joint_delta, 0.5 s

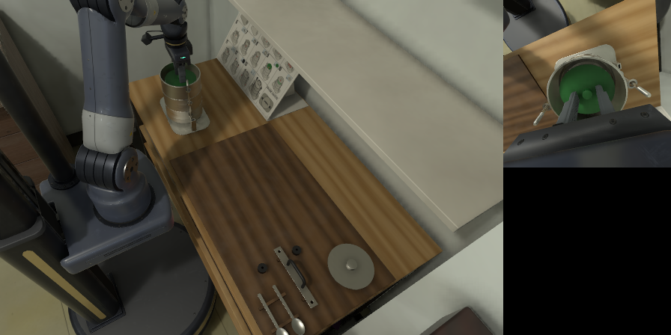R joints -45 30 87 0 62 50, 371 318 171, 0 1 -100, 8 100 1, 34. Torso joints 453. Base. Camera 69 -564 907, 35 48 -80, 86 -51 7

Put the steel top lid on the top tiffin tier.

R538431490500578462500 B500500500
